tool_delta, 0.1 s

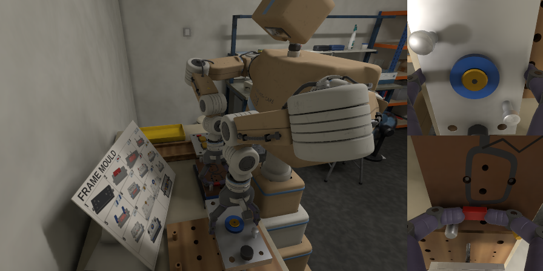R 49 549 630, 5 97 -23, 98 0 21, 20, tips 0 -19 129, 0 18 129. L 85 511 421, 0 100 0, -98 0 -21, 113, tips 0 65 147, 0 -65 147. Base. Camera 605, 0 47 88, 100 0 0

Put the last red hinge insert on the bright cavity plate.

R500500500500500500485t500515492i500475486 L500500496500500500485t500450497i500575484 B500500500
